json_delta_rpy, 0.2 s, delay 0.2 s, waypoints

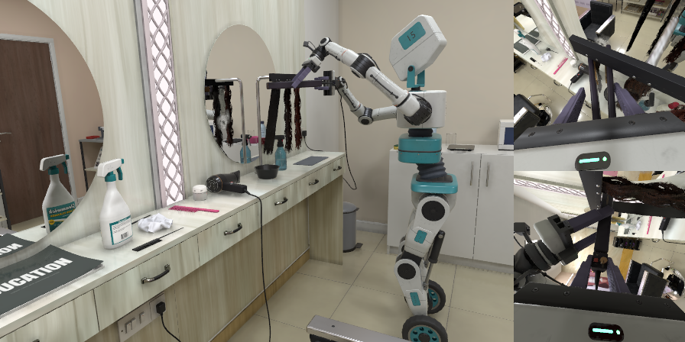R 524 134 1359, 18 98 0, 0 0 -100, 34. L 629 211 1354, 58 39 -72, 56 -83 0, 70. Base. Camera -15 2031 1332, 42 -88 -21, -91 -42 -5

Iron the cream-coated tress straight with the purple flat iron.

{"right": {"position": {"x": 0.0, "y": -0.6, "z": 0.8}, "rotation": {"roll": 0.2, "pitch": -0.3, "yaw": -0.3}, "grip": 0.00}, "left": {"position": {"x": -0.5, "y": 0.3, "z": -0.2}, "rotation": {"roll": -0.5, "pitch": 0.1, "yaw": -0.3}, "grip": 0.23}, "base": {"forward": 0.8, "left": 0.0, "turn_left": 0.0}}
